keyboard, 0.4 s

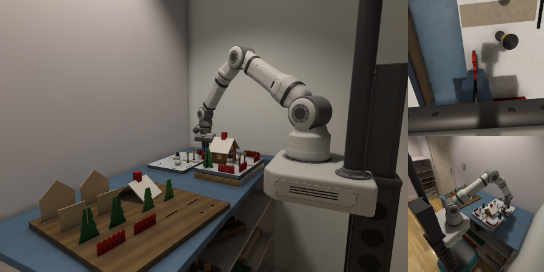R 6 343 1370, 0 100 0, -87 0 49, 3. Base. Camera 387, 0 17 98, 100 0 0

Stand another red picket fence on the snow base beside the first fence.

> f5 z17
